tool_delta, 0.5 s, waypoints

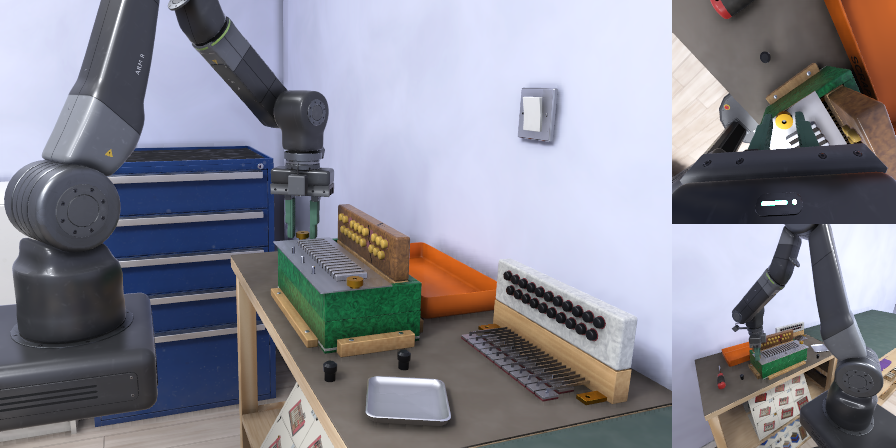R -60 273 1086, 0 100 0, 98 0 -20, 32. Base. Camera 387, 0 23 97, 100 -1 0

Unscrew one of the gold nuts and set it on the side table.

R500500500500500635500
